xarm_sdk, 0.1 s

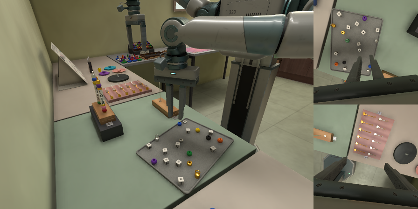R 459 -422 254, 0 0 -100, 0 -100 0, 128. L 635 74 106, -1 0 -100, 42 -91 0, 26. Base. Camera 970 408 400, -53 -70 -47, -78 62 -4
right.set_servo_cartesian([458.9, -421.7, 254.4, -179.9, 0.0, -0.1])
right.set_gripper_position(850)
left.set_servo_cartesian([634.9, 73.7, 106.2, -179.9, 0.5, 24.9])
left.set_gripper_position(173)
base.move(0.0, 0.0, 0.0)

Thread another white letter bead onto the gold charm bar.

right.set_servo_cartesian([458.9, -421.9, 254.3, -179.8, 0.1, -0.1])
left.set_servo_cartesian([658.6, 107.2, 67.6, -180.2, -0.1, 33.3])
base.move(0.0, -0.1, 0.0)
